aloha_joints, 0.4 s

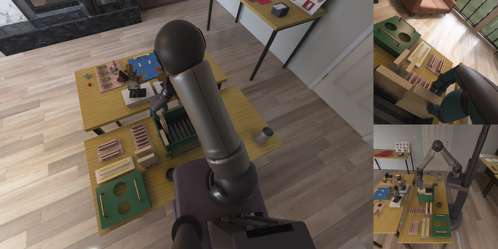R joints -28 45 -18 102 -116 -58 42, 439 218 287, -1 0 -100, -28 96 0, 14, tips 15 33 124, 24 61 126, 7 62 125, -10 42 56, -22 42 51. Torso joints 835. Base. Camera 7 146 982, 46 -7 -88, -14 -99 0
[-0.497, 0.792, -0.311, 1.776, -2.028, -1.019, 0.731, 0.15, 0.015, 0.033, 0.124, 0.024, 0.061, 0.126, 0.007, 0.062, 0.125, -0.010, 0.042, 0.056, -0.022, 0.042, 0.051, 0.835, 0.000, 0.000, 0.000]

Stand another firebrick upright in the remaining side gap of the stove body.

[-0.497, 0.803, -0.305, 1.779, -2.014, -1.001, 0.710, 0.00, 0.017, 0.052, 0.117, 0.022, 0.050, 0.122, 0.006, 0.053, 0.121, -0.011, 0.042, 0.056, -0.022, 0.042, 0.051, 0.836, 0.000, 0.000, 0.000]
